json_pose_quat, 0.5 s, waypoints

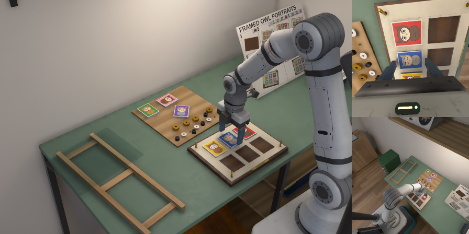R 481 -7 49, 1 -1 -100, -100 -5 -1, 77. Base. Camera -319 810 1032, 63 -46 -63, -58 -81 0
{"arm": {"position": [0.481, -0.007, 0.049], "rotation": [0.000, -0.725, 0.689, -0.005], "gripper": 0.077}, "base": [0.000, 0.000, 0.000]}

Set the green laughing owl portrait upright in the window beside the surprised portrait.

{"arm": {"position": [0.578, 0.037, 0.084], "rotation": [0.000, -0.730, 0.683, -0.003]}}
